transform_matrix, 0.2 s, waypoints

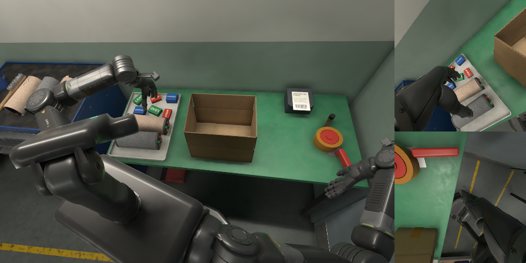R 431 -407 154, 4 90 -43, -22 -42 -88, 27, tips 56 104 75, 26 141 100, 4 150 106, -18 145 98, -40 123 85. L 401 312 250, -31 -5 -95, -92 -25 31, 88, tips 15 5 125, 21 -99 125, 4 -99 125, -13 -99 122, -28 -97 106. Base. Camera -4 -224 945, 42 33 -84, 46 -88 -12
right matrix: 0.975 -0.217 0.038 0.431 -0.127 -0.415 0.901 -0.407 -0.180 -0.883 -0.433 0.154; gripper: 0.027; thumb: 0.056 0.104 0.075; index: 0.026 0.141 0.100; middle: 0.004 0.150 0.106; ring: -0.018 0.145 0.098; little: -0.040 0.123 0.085
left matrix: 0.252 -0.917 -0.308 0.401 -0.967 -0.248 -0.054 0.312 -0.027 0.311 -0.950 0.250; gripper: 0.088; thumb: 0.015 0.005 0.125; index: 0.021 -0.099 0.125; middle: 0.004 -0.099 0.125; ring: -0.013 -0.099 0.122; little: -0.028 -0.097 0.106
base: 0.000 0.000 0.000

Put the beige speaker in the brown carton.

right matrix: 0.975 -0.218 0.037 0.432 -0.127 -0.415 0.901 -0.408 -0.181 -0.883 -0.432 0.153; index: 0.027 0.144 0.096; middle: 0.004 0.153 0.102; little: -0.039 0.122 0.085
left matrix: 0.290 -0.853 -0.435 0.411 -0.944 -0.329 0.015 0.297 -0.156 0.406 -0.900 0.235; gripper: 0.089; thumb: 0.015 0.006 0.125; ring: -0.013 -0.100 0.122; little: -0.028 -0.099 0.105
